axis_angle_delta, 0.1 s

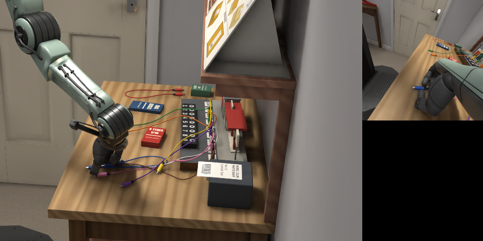R 374 -256 0, -27 7 -96, 26 97 -1, 7, tips 23 36 129, 24 72 130, 7 52 89, -13 48 79. Camera 402 -1720 866, 12 89 -44, 99 -11 5

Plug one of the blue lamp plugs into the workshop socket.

position: 0.0 0.0 0.0; rotation: 0.62 -0.62 0.49 0.1; gripper: 0.2; thumb: -0.1 0.4 0.0; index: 0.0 -0.5 0.0; middle: 0.0 0.0 0.0; ring: 0.0 0.0 0.0
